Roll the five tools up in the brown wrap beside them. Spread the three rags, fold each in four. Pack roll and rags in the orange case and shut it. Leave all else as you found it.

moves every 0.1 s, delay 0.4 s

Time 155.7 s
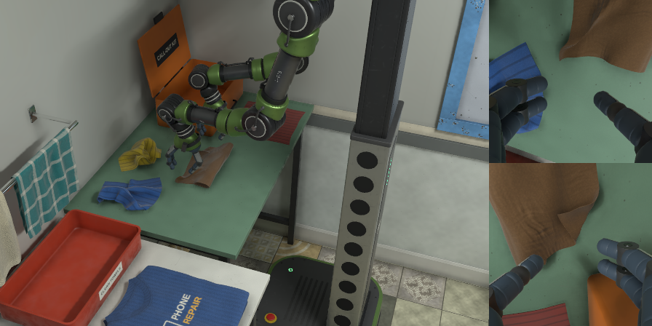C538 R476830728487599505407486534055t500463645i512535647m488535647e548745720 L452824669479597508595523477047t500533646i512469646m488469647e520747625

R502495477t500496500i500504500m500504500 L494492469503494504500t500502500
R503495477t500496500i500504500m500504500 L494493469504493503500t500502500i500497500m500497500
R503495477t500496500i500504500m500504500 L494493469504493503500
R503494477500500501500t500497500i500504500m500504500 L494493470503493503500t500502500i500498500m500498500
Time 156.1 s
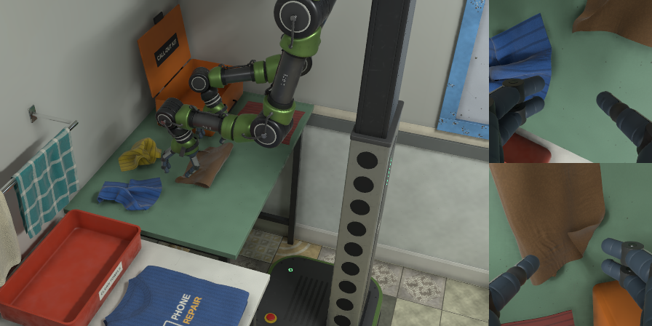C538 R476828720486599505407485534063t500459645i512539647m488539647e550745718 L450820659473596510595528486052t500535646i512466646m488466646e526749620

R502494477t500496500i500504500m500504500 L496494475502495503500
R502495478i500504500m500504500 L497495481502496503500
R502496481t500497500 L499496489
R502497486 L500498495
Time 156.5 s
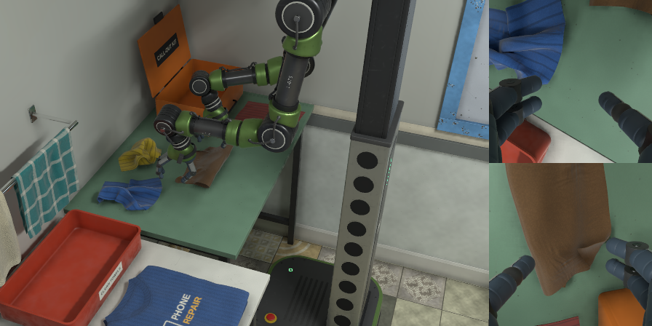C538 R476827712486599505407485534072t500455645i512544647m488544647e551746716 L447818648468594512595532496057t500538646i512463646m488463646e530750616

R502498492
hold
hold
hold
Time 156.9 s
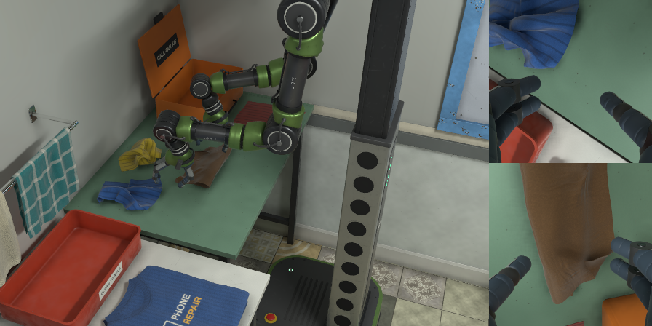C538 R477825704485599505407485534080t500451645i512548647m488548647e552746714 L445816640465593513594535502059t500539646i512462646m488462646e532750614

R501502500 L501502500
R501508500e499509500 L501508500e498509500
R501517500e499518500 L501517500e498518500
R501523500e500525500 L501523500e499525500
R500523501e500525500 L501523500e499525500
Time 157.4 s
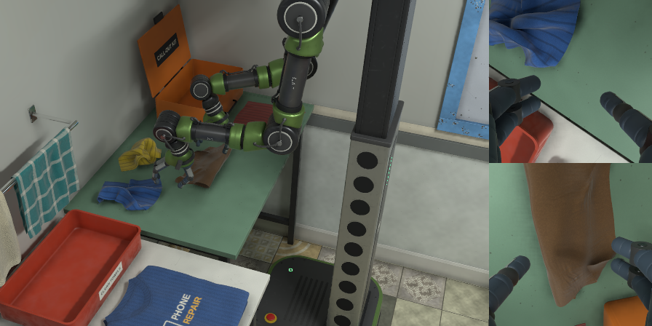C538 R477824702485599505407485534082t500450645i512549647m488549647e552746713 L445816640465593513593535502059t500539646i512462646m488462646e533750614

R501518501e499520500 L501518500e499520500
hold
R501503500
hold
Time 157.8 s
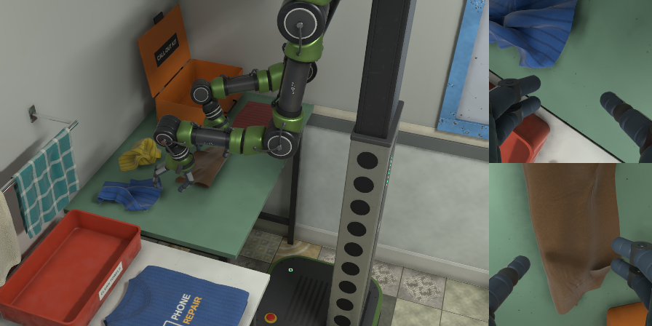C538 R477830702486599505407485534082t500450645i512549647m488549647e552751713 L445821640465593513594535502059t500539646i512462646m488462646e532755614

hold
hold
hold
R501501500500500499500m500501500
